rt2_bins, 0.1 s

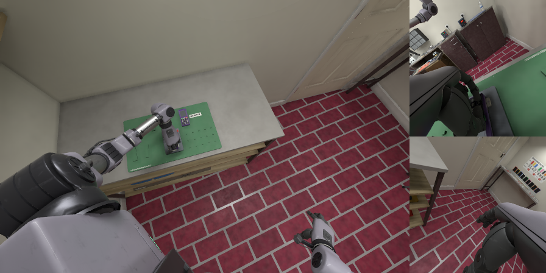R 429 -318 131, 0 0 -100, 100 0 0, 96, tips 15 -12 123, 26 105 124, 5 106 125, -16 106 122, -40 102 103. L 280 385 28, -8 -5 -100, 35 93 -7, 2, tips 16 -35 106, 22 -60 109, 5 -44 74, -11 -40 66, -27 -38 59. Base. Head 45 68. Camera 201 41 889, 27 27 -92, 70 -71 0

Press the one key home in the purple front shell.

0 128 128 128 128 128 128 0 128 128 128 128 128 128 128 128 128 128 128 128 128 128 128 128 128 128 128 128 128 241 128 129 129 128 128 128 128 128 128 128 128 128 128 128 128 128 128 128 128 128
